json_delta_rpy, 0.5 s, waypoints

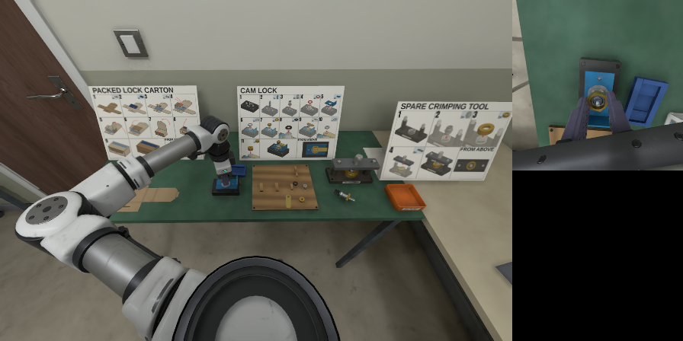R 684 115 67, 0 0 -100, 95 32 0, 26. Base. Head 0 50. Camera 247 0 633, 64 0 -77, 0 -100 0

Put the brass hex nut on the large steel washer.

{"arm": {"position": {"x": 0.1, "y": 0.0, "z": -12.3}, "grip": 0.00}}
